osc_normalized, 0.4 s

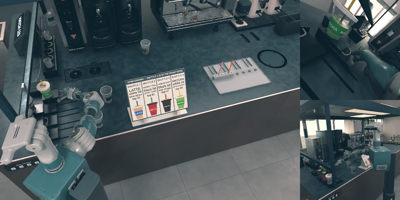R 632 -583 26, 22 -10 -97, 87 -43 24, 0, tips 33 78 95, 27 109 122, 5 40 64, -10 37 59, -22 38 55. Base. Camera -494 188 1438, 30 -57 -77, -88 -47 0

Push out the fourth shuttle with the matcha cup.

[0.290, 0.258, -0.004, -0.005, -0.009, 0.099, 1.00, 0.000, 0.000, 0.000, 0.006, 0.007, -0.005, 0.000, 0.000, 0.000, 0.000, 0.000, 0.000, 0.000, 0.000, 0.000, 0.000, 0.000, 0.002]
